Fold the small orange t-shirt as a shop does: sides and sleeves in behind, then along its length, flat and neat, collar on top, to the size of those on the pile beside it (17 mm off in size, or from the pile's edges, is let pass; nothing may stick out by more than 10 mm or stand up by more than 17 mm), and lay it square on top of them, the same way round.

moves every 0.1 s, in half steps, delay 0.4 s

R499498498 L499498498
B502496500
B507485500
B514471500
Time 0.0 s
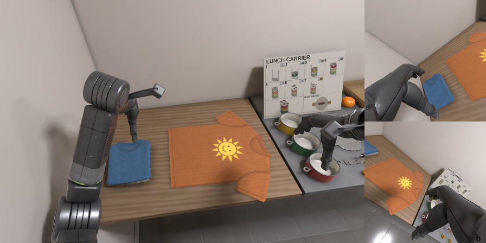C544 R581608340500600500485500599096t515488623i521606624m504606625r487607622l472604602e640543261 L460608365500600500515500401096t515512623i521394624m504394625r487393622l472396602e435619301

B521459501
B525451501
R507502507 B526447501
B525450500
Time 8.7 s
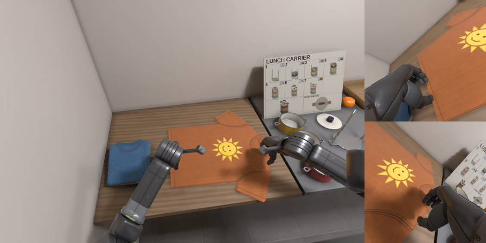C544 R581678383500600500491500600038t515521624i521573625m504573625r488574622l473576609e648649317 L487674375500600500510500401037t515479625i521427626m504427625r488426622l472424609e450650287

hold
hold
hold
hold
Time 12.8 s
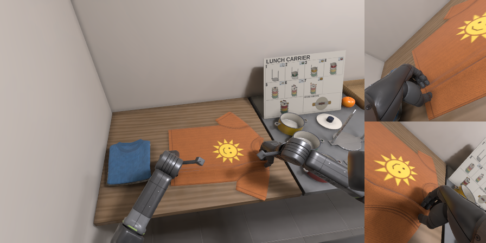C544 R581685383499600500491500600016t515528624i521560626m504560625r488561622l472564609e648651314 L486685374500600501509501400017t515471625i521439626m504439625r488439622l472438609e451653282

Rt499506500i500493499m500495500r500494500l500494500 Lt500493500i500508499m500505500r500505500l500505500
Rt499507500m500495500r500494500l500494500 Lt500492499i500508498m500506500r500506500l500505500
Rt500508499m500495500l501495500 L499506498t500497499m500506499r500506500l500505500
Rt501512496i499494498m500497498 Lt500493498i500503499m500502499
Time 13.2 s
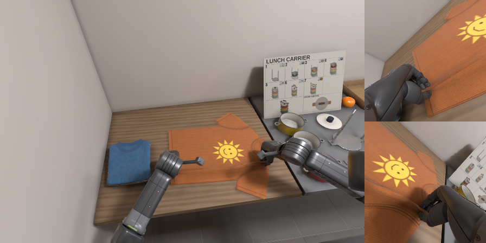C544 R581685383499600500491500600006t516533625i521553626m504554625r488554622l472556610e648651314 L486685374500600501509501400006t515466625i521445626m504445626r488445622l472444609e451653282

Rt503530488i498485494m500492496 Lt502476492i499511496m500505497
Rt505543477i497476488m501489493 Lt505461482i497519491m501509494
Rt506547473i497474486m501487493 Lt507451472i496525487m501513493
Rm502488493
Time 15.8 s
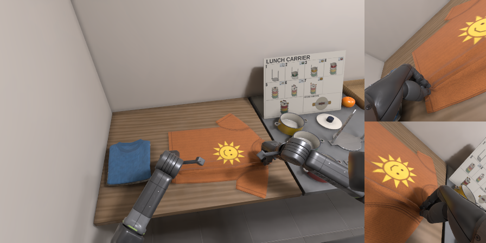C544 R580685383499600500490500600000t515538625i521550626m503548625r488547622l473549610e647651314 L487685374500600500509500400000t514462625i521448626m502450625r488454622l472451609e451653282

R501456502 L497456502t509459474m503514492
R500452504502500499500 L499452506501498502500
R501452506 L499452506
R501452509504500500500 L500452507503500501500i496525486m501515492
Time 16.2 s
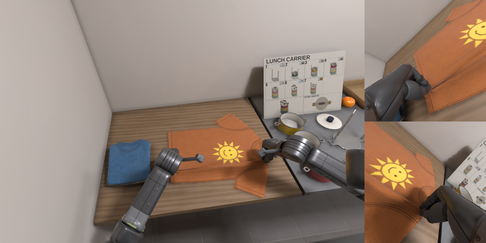C544 R581681383500600500491500600000t515539625i521550626m503548625r488547622l473549610e648650315 L486681375500600500509500400000t513456624i521451625m502448626r488454622l472451609e451652283

R501452509 L498450508504500500500
R500456507506500501500 L498454508506500501500
R500456507506500501500 L497458507506500501500
R500462507506500501500 L499464506504500500500
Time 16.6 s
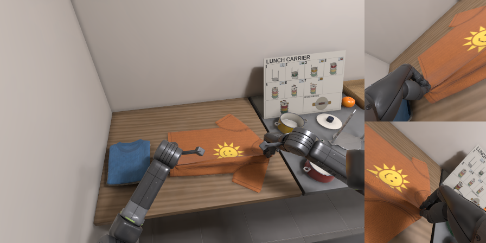C544 R581672385500600501491499600000t515539625i521550626m503548625r488547622l473549610e647648318 L486673376500600500510500401000t513455624i522451625m504447626r488454622l472451609e450650286

R501464509504500500500 L499466506504500500500
R500472507504500500500 L499472506504500500500
R500478504 L500478504
R501488502 L499486503503502501500
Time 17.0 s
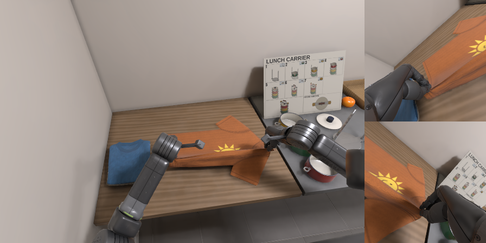C544 R581665386500600504491496599000t515539625i521550626m503548625r488547622l473549610e647646321 L486665377499600503510503401000t514455624i522451625m506447627r488454622l472451609e450647289

hold
hold
hold
hold
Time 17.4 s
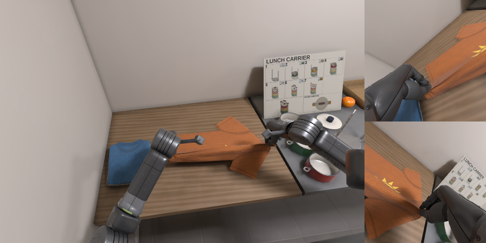C544 R580660388500600507491493599000t515539625i521550626m503548625r488547622l473549610e646644323 L485660379499600506510506401000t514455624i522451625m506447627r488454622l472451609e450646291

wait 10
Ri496473485
hold
Rm503487493
hold
R500492500503500501500 L501492497
R500484500 L499484498503498501500
R499474503506500501500 L500474500506498501500
R499468503 L498468501507500500500
R499462506507498500500 L498464501507500500500
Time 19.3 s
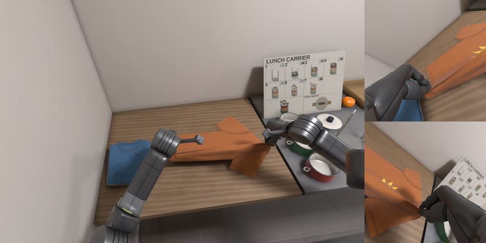C544 R580660388500600507491493599000t515539625i522551626m503548625r488547622l473549610e646644323 L485660379499600506510506401000t514455624i522451625m506447627r488454622l472451609e450646291

R499456506507498500500 L498458501507500500500
R498452504508498502500e501482516 L498452501507498500500
R498448504508500502500e501480516 L498448501510500501500
R499446506510500501500 L499446498510500501500
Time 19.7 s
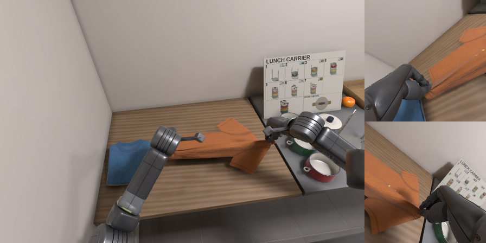C544 R580656389499600509491491599000t515539625i522551626m503548625r488547622l473549610e645643324 L485656380499600509510509401000t514455624i522451625m507447627r488454622l472451609e449645292

R499442506510498501500 L499440498510500501500
R498438504510498501500 L498438497510498501500
R498436501510498501500 L498436497512498500500
R499434498513498502500 L498434497513498502500
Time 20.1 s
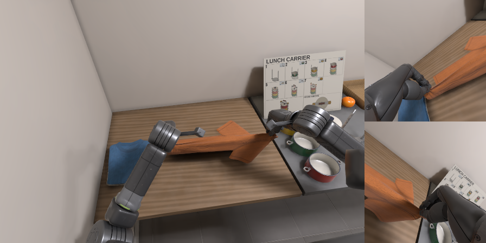C544 R580646391498599515490485598000t515539625i522551626m503548625r488547622l473549610e645640327 L485647380498599515511515402000t514455624i522451625m507447627r488454622l472451609e449643294

R500434496513498502500 L498434497511498503500
R500432496513498502500 L499432494511498503500
R500432496510498501500 L499432491513498502500
R499434494510498501500 L500434488512498500500
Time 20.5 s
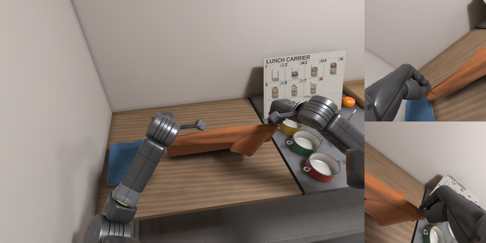C544 R579635392497598521489478597000t515539625i522550626m503548625r488547622l473549610e644636331 L484635381498598522512522403000t514455624i522451625m507447627r488454622l472451609e448640296

R499434491511498503500 L502432487512498500500
R501436490511498503500 L502436485510498501500
R503438489510500501500 L501438483511498503500e493470516
R503440489510500501500 L501440483511498503500
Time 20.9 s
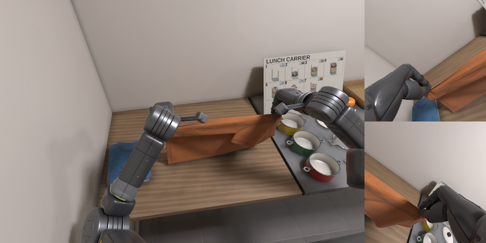C544 R579623392496596529488471595000t515539625i522550626m503548625r488547622l473549610e643632334 L484623380496596529513529405000t514455624i522451625m507447627r488454622l472451609e448636300

R502444487510498501500e500470514 L500444481508500502500
R500448488508498502500 L501448483507500500500
R503452489507498500500 L503452482507500500500
R503456489507500500500 L504458483507498500500
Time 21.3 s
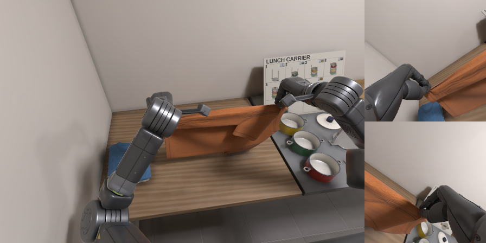C544 R579611391495593535488464593000t515539625i522550626m503548625r488547622l473549610e642627337 L484611378495593536514536408000t514455624i522451625m507447627r488454622l472451609e447631303

R503462489507498500500 L501462483506498501500
R500468488 L500466486506498501500
R501472490504500500500 L500470488
R500478493503500501500 L501480490503500501500
